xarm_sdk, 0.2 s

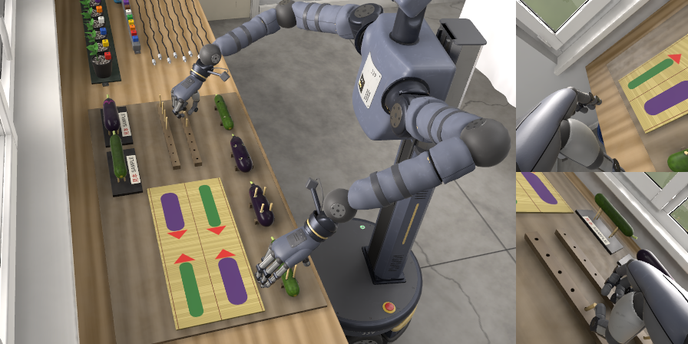R 632 -249 826, 5 9 -99, 82 57 10, 5, tips 18 32 106, 18 62 108, 6 43 74, -10 40 66, -21 40 59. L 430 511 973, 0 0 -100, -97 -22 0, 96, tips 15 12 123, 21 -106 124, 4 -106 125, -13 -107 122, -28 -104 102. Base. Camera 653 1295 2042, -13 -71 -69, -99 12 6
right.set_servo_cartesian([632.2, -248.6, 825.6, 174.4, -2.6, 124.9])
right.set_gripper_position(48)
right.move_thumb(18.0, 32.4, 106.1)
right.move_index(17.7, 62.3, 108.2)
right.move_middle(6.2, 43.4, 73.8)
right.move_ring(-9.6, 40.1, 65.7)
right.move_little(-21.0, 39.5, 59.3)
left.set_servo_cartesian([429.5, 510.5, 972.9, -179.9, 0.2, -77.1])
left.set_gripper_position(850)
left.move_thumb(15.0, 12.0, 123.1)
left.move_index(21.1, -105.7, 124.2)
left.move_middle(4.0, -106.2, 125.3)
left.move_ring(-12.5, -106.9, 121.5)
left.move_little(-28.2, -104.4, 102.2)
base.move(0.0, 0.0, 0.0)

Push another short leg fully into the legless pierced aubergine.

right.set_servo_cartesian([631.4, -248.7, 806.5, 173.8, -2.7, 125.0])
right.set_gripper_position(47)
right.move_thumb(18.0, 32.5, 106.1)
right.move_index(18.1, 62.7, 108.1)
right.move_middle(6.1, 43.6, 73.4)
right.move_ring(-9.6, 40.2, 65.2)
right.move_little(-20.7, 39.5, 59.3)
left.set_servo_cartesian([429.7, 510.4, 972.9, -179.9, 0.2, -77.1])
